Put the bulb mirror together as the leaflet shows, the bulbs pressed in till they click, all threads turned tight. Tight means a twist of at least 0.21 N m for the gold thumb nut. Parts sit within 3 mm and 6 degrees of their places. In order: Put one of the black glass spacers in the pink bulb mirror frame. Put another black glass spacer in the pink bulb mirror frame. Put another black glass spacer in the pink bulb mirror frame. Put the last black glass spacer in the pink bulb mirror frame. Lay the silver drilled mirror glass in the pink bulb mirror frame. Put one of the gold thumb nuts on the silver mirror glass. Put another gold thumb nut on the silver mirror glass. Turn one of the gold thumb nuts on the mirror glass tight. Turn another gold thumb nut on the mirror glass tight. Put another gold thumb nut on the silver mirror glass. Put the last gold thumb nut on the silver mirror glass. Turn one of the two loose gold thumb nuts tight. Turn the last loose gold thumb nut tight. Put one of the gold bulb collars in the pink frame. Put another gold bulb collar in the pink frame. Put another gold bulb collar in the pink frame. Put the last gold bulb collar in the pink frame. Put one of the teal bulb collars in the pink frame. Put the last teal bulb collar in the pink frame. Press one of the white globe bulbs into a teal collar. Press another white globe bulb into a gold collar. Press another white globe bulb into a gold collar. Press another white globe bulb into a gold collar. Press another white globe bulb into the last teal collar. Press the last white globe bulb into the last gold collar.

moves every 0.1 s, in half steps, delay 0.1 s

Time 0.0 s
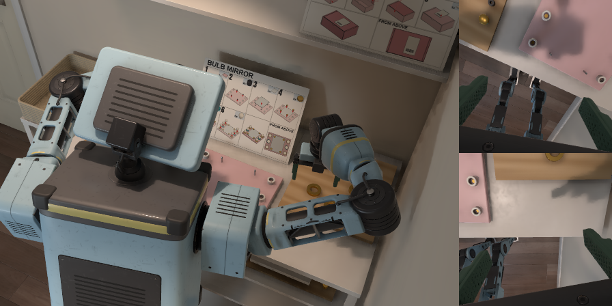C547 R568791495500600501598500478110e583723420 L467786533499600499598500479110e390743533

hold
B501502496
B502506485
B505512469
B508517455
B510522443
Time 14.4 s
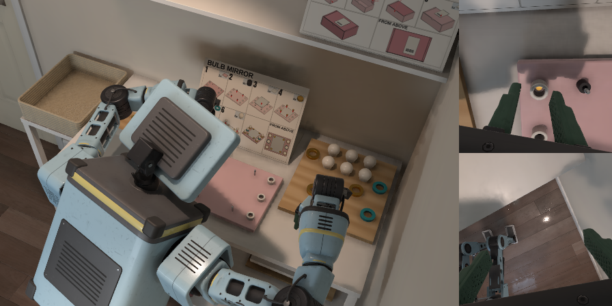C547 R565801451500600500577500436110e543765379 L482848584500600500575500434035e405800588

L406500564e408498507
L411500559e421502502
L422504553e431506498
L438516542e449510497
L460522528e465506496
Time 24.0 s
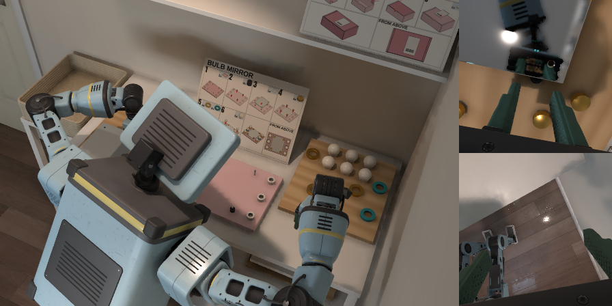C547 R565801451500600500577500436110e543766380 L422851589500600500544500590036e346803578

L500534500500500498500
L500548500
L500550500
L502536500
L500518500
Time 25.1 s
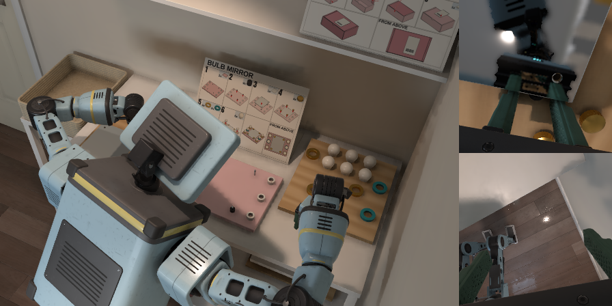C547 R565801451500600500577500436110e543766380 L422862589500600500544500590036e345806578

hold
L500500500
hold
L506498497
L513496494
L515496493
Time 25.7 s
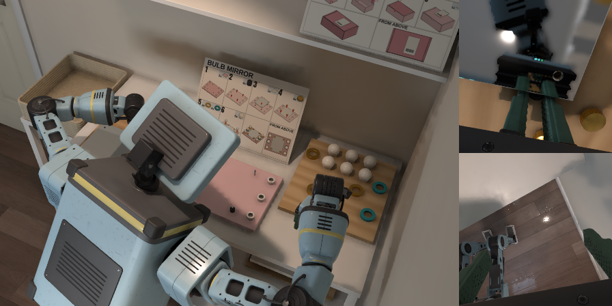C547 R565801451500600500577500436110e543766380 L423862589500600500543500590017e345806578

hold
hold
hold
L500486500
L502462498e502482502
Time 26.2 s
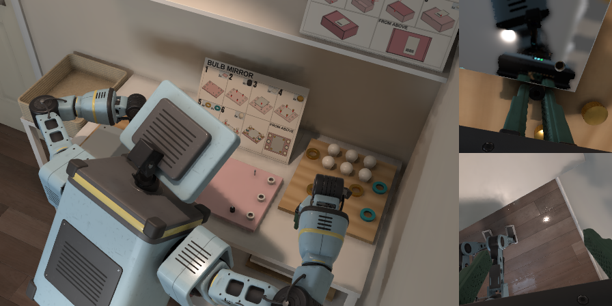C547 R565801451500600500577500436110e543766380 L424861588500600500544500590017e347806579

L513444483500516500500
L534434461500542500500
L556446439500566502500
L575472419500578502500
L583492408500580500500
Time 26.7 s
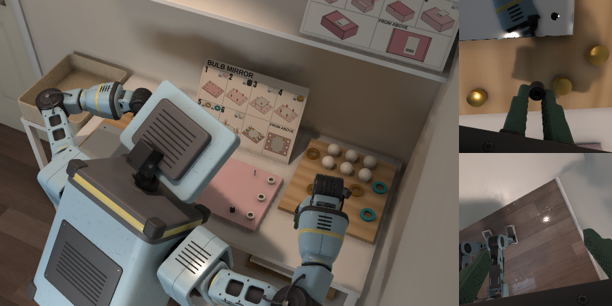C547 R565801451501600500577500436110e543766380 L433848578500600501573500569017e354801582

L586498403500580500500e607488531
L586500403500582500500e622486522
L586498405500582500500e628488513
L586498405500582500500e633488502
L584502403500580500500e633494492
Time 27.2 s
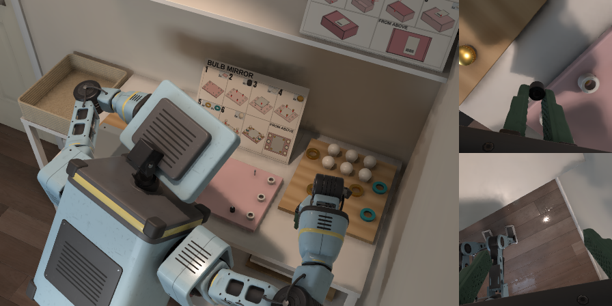C547 R565801451501600500577500436110e543766380 L456847552500600501600500498017e385797589

L581502408500576500500e629498481
L571502420500568500500e609502476
L558508437500554498500e585502474
L539518456500538498500
L522518476500522500500
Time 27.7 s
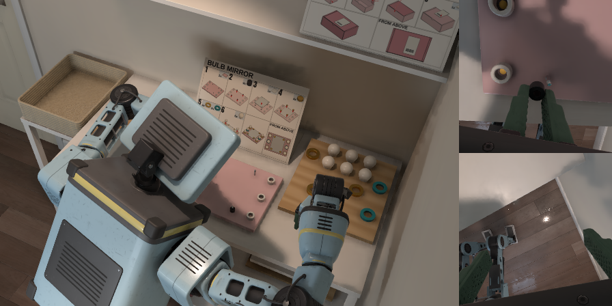C547 R565801451500600500577500436110e543766380 L475848531500600501580500440017e417797584

L508510490
L502502498498502500500
hold
hold
L503506504
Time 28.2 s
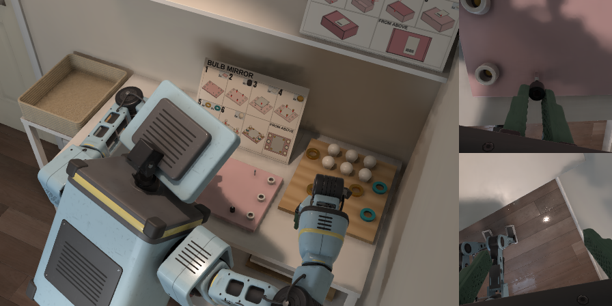C547 R565801451500600500577500436110e543766380 L477850529500600500575500434017e421798583

L503512506
L503516506
L502516502
L500518500
L500520500
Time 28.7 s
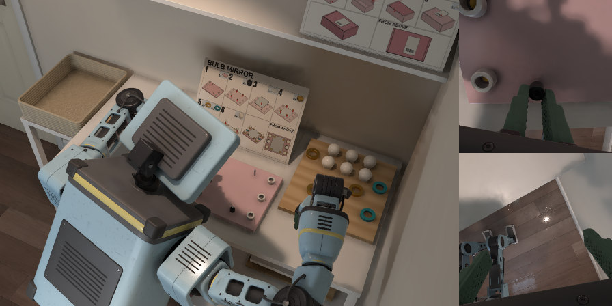C547 R565801451500600500577500436110e543766380 L477854530500600500576500435017e421800583

L500524500
L500522500
L500518500
L500512500
L500506502
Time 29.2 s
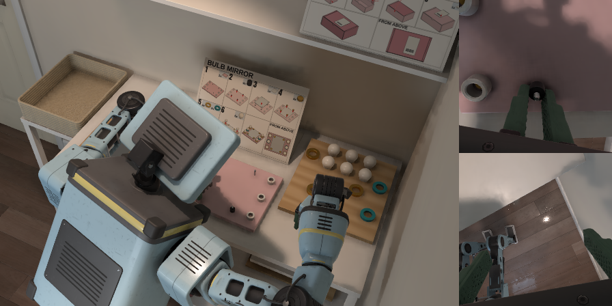C547 R565801451500600500577500436110e543766380 L477859530500600500576500435017e421804583

hold
hold
L500500500502500500519
hold
hold
hold
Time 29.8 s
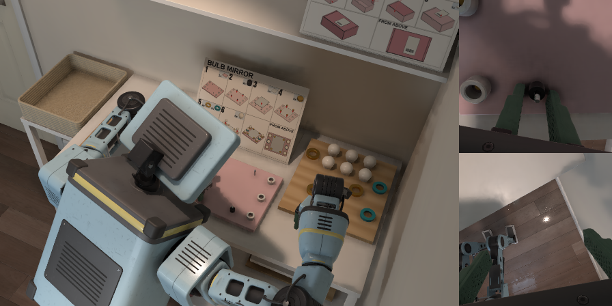C547 R565801451500600500577500436110e543766380 L477860530500600501576500435034e421804583

L500496500
L496476503
L489456508500504500500
L470444526500524500500
L445444547500544500500
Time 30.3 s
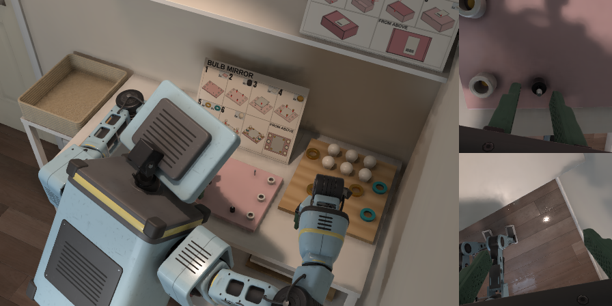C547 R565801451500600500577500436110e543766380 L476855530500600501575500434036e420801584

L422462565500554500500
L408482578500560502500e372500525
L403492583500562502500e360506515
L404492585502562502500e356510504
L404494585502562502500e360510489
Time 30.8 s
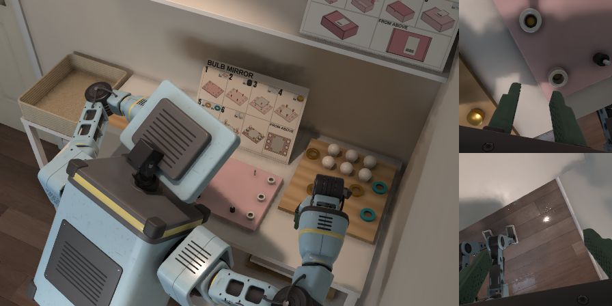C547 R565801451500600501577500436110e543766380 L456846548501600500534500406036e390799589

L403494583500562502500
L403494583500562502500
L403494583502562502500
L401494583502562502500
L401494583503562504500
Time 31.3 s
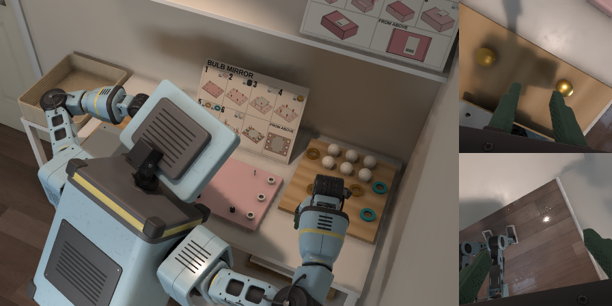C547 R565801451500600501577500436110e543766379 L430844571501600500476500403036e354803582

L403492583502562502500
L405492582502562502500
L404492585502564502500
L405494582502562502500
L414498575500556502500
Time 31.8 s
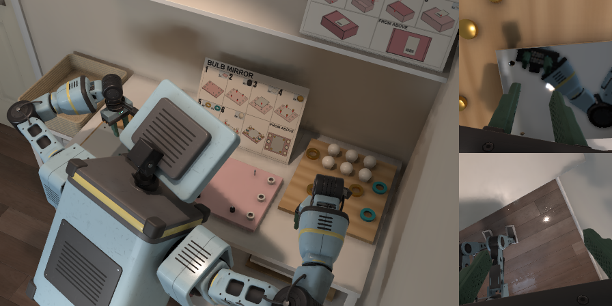C547 R565801451500600501577500436110e543766380 L403842593501600500427501432036e332803567

L426500564502548502500
L445510547502536502500
L465518531502524502500e490506492
L483516517500512502500e496506499
Le498504500
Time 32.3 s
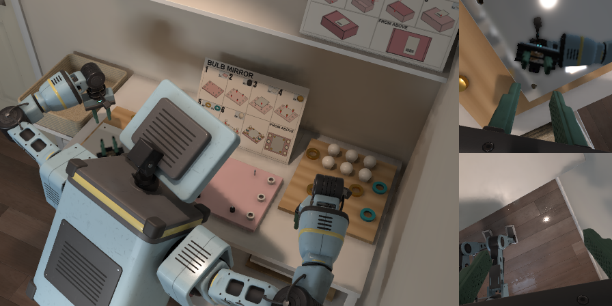C547 R565801451500600500577500436110e543766380 L386843608501600500406501465036e326804561

hold
hold
hold
hold
L500500500500500500540
